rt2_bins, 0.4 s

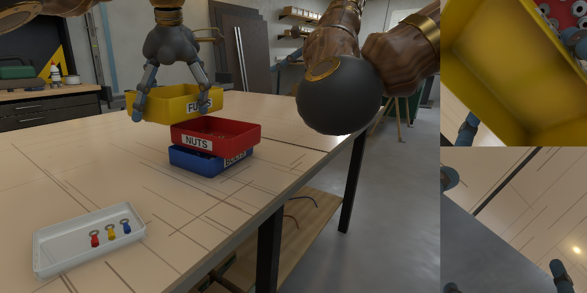R 558 -408 175, 28 -9 -96, 4 -99 11, 173, tips 0 -97 179, 144 0 160, 0 96 179, -144 0 160. L 801 -97 171, 24 -22 -94, -97 -13 -22, 146, tips 0 87 179, 119 0 176, 1 -79 179, -131 0 168. Camera 281 328 280, 62 -70 -35, -76 -65 -1

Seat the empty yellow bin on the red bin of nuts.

0 128 128 128 128 128 128 28 128 128 128 128 128 128 128 128 128 128 128 128 71 101 126 128 128 122 84 128 128 128 128 128 128 128 128 128 128 128 128
